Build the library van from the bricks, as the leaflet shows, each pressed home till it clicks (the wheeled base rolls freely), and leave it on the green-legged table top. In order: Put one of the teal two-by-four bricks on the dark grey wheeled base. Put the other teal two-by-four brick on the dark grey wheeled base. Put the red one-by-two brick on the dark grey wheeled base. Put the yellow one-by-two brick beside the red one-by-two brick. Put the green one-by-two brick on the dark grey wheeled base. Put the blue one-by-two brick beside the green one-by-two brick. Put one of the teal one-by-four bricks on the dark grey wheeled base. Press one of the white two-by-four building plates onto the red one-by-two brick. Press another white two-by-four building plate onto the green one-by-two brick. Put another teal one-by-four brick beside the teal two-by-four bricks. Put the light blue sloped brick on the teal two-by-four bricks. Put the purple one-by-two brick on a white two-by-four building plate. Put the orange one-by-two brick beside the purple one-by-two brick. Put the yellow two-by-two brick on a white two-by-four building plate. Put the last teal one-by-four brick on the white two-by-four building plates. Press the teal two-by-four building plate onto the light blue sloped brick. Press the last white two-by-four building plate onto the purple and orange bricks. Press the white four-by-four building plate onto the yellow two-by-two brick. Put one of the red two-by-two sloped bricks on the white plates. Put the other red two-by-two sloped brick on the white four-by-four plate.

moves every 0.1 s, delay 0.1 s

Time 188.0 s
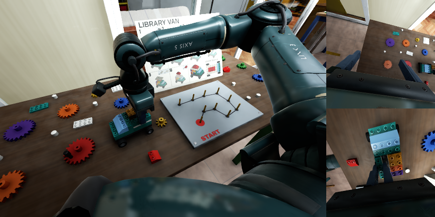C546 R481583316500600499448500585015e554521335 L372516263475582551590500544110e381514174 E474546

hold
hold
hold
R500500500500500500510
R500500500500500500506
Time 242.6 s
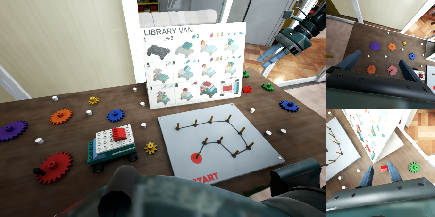C546 R605564372448585510519500598041e615530295 L384516294488582555598500521110e371514205 E489546

hold
hold
hold
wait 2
R500515500
R501530499
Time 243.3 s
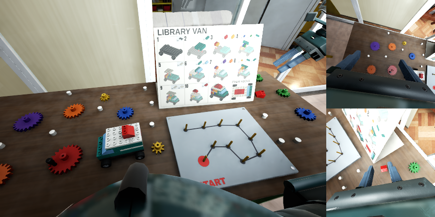C546 R609564369448585512522500598041e618531291 L386516297490582556598500518110e370514209 E490546

R502540499
R501540500
R500534501
R500524500500501499500
R500514500
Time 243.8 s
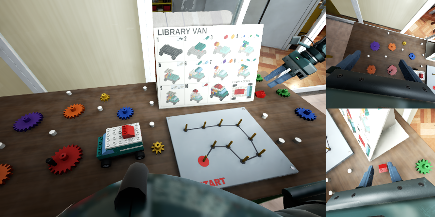C546 R609584369448585512522500597041e619537289 L386516297490582556598500518110e370514209 E490546

R500506500500500500500
R500502500
hold
hold
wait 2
R501510501
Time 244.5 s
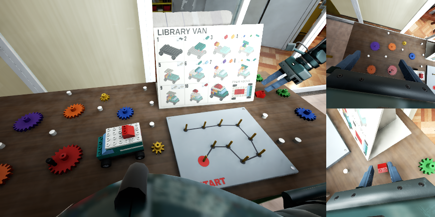C546 R609587368448585512522500597041e619538289 L386516297490582556598500518110e370514209 E490546

R501520501
R500521501
R500517500
R500511500
R500506500
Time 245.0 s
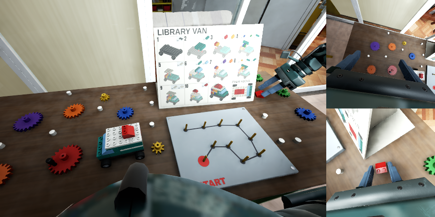C546 R610595369448585512523500597041e618541290 L386516297490582556598500518110e370514209 E490546

hold
R500501500
R500500500500500500479
R500500500
hold
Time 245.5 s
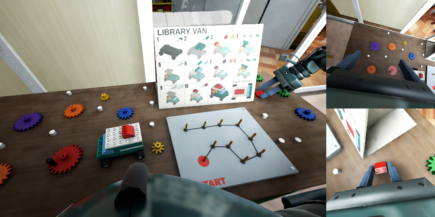C546 R610596369448585512522500597032e618541290 L386516297490582556598500518110e370514209 E490546

hold
hold
hold
R500491500
R500479500
R500467499500499500500
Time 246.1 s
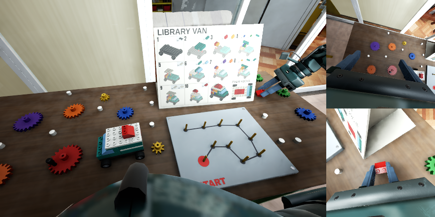C546 R610592369448585512523500597031e619540290 L386516297490582556598500518110e370514209 E490546

R498458499500497499500
R492452497500496499500
R485451495500496500500
R473459492500496500500e504486492
R461470488500495500500
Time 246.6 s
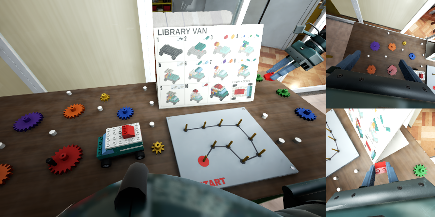C546 R603568367449585509516499599031e620533288 L386517297490582556598500518110e370514209 E490546

R452483486500495500500
R449493485499496500500
R447498485499496500500
R447500485500495500500
R447500485500495500500
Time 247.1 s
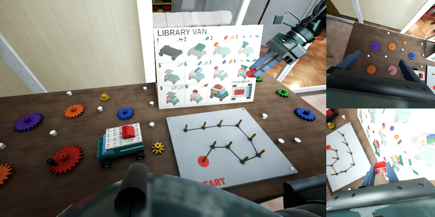C546 R575564358449586504508500600031e622533285 L386517297490582556598500518110e370515209 E490546

R447500485500496501500e497497504
R446500485500496501500
R447500485500495500500
R447501484500495500500
R448500482500496501500
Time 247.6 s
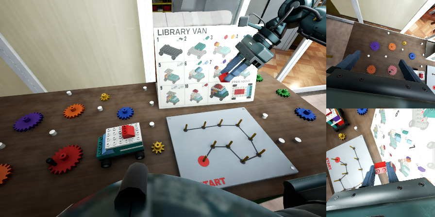C546 R546564349449586500499500600031e618531290 L386516297490583556598500518110e370514209 E490546

R449499479500496501500e488494515
R450500477500495500500e486492516
R451500475500495500500
R452500474500496501500
R453500472500496501500
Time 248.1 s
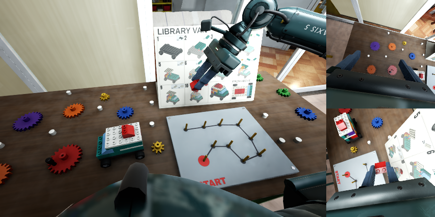C546 R519563336449586496491500600031e610528299 L386516297490583556598500518110e370514209 E490546

R454500470500496501500
R454500469500495500500
R454500469500495500500e471489521
R454500469500496501500e469488520
R454500469500496501500e467488519
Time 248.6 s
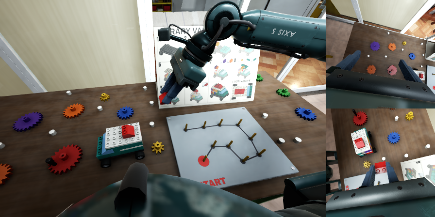C546 R494564319449586491483500599031e596523309 L386516297490582556598500518110e370514209 E490546

R454499469500496501500
R454500469499496501500
R457502472500496501500
R462503475500496501500
R472506481500497501500
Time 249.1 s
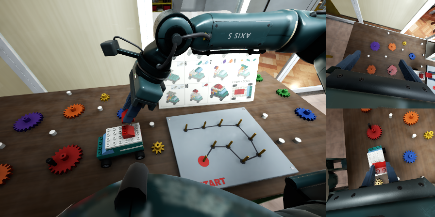C546 R471565303449585487475500597031e574519318 L386516297490582556598500518110e370514209 E490546

R482508487
R491507494
R497505499
R500502500
hold
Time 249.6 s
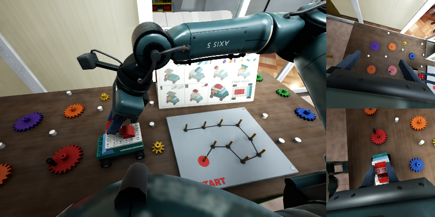C546 R466568299449585486474500597031e568519319 L386516297490582556598500518110e370514209 E490546

hold
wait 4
R501502500
R501504499499500500500
R501506499
R500507500
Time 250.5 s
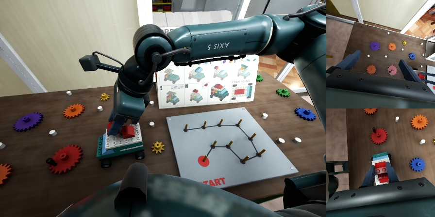C546 R466569299449585486474501597031e569520319 L386516297490582556598500518110e370514209 E490546

R500508501
R500509501
R501509500
R502508500e502501500
R501506500e502500500
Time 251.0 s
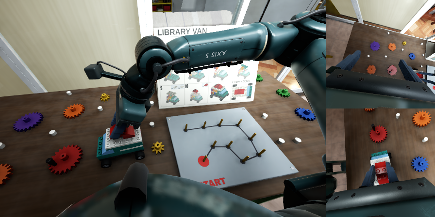C546 R467574299449585486474501597031e569522320 L386516297490582556598500518110e370514209 E490546

R500504500
R500502499
R501501498
R501501499
R500502500
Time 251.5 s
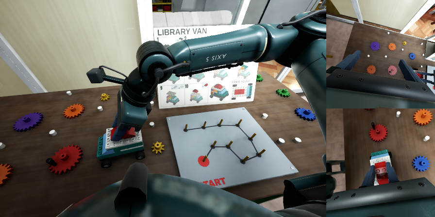C546 R467575299449585486474500597031e569522320 L386516297490582556598500518110e370514209 E490546

R499507500500500499500
R498511500
R499511500500500498500
R500508500
R502504501500500499500
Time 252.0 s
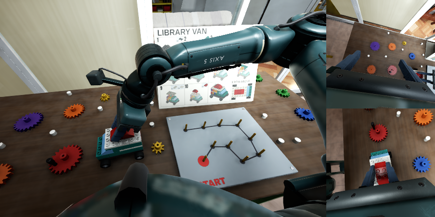C546 R466576299449585486474500597031e568523320 L386516297490582556598500518110e370514209 E490546

R502501501
R501500501
hold
R500500500500500500500
hold
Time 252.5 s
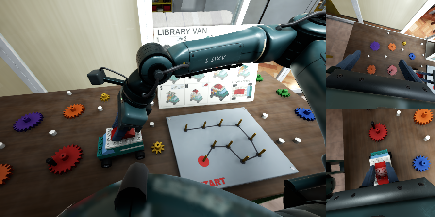C546 R467575299449585486474500597031e569523320 L386516297490582556598500518110e370514209 E490546

hold
hold
R500500500500500500510
R500500500500500500506
hold
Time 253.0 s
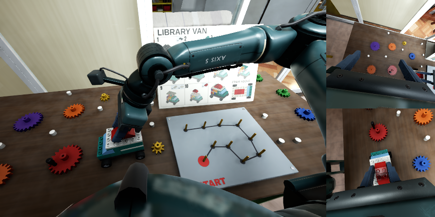C546 R467575299449585486474500597039e569523320 L386516297490582556598500518110e370514209 E490546

hold
R500494500
R500482500
R504472500500500497500
R512468501502500491500
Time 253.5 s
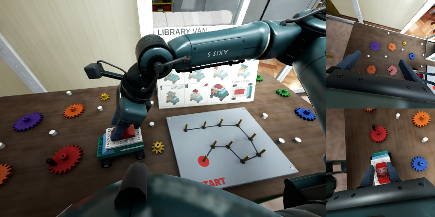C546 R468569299450586486474501597037e569519319 L386516297490582556598500518110e370514209 E490546

R523470501504500486500
R535476501504500484500e507471488
R543485501504500483540e514476488
R547494501504500483540e516483489
R548499501504500483540e516488490
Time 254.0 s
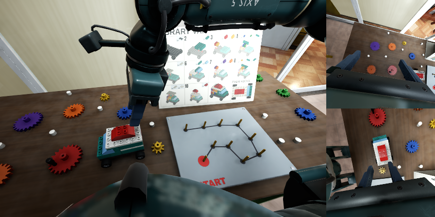C546 R486558300477597493474500597052e574506314 L386516297490582556598500518110e370514209 E490546

R547501502505500483540e516490490
R540501502504500485540e513491491
R530501501503500489540
R519501500501500493500
R508501500
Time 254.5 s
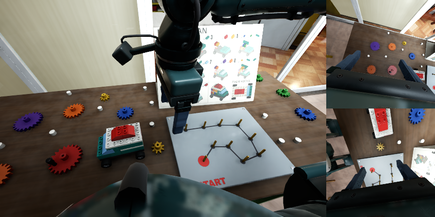C546 R505558301499600500474500597097e581502309 L386516297490582556598500518110e370514209 E490546

R502501501500500499500
hold
hold
hold
hold
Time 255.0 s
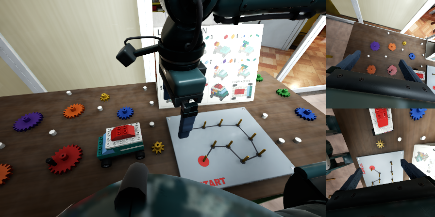C546 R506558301500600500474500597110e581502309 L386516297490582556598500518110e370514209 E490546

hold
hold
hold
hold
hold
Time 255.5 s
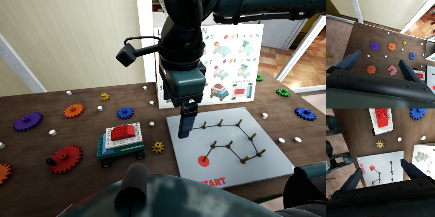C546 R506558301500600500474500597110e581502309 L386516297490582556598500518110e370514209 E490546

done
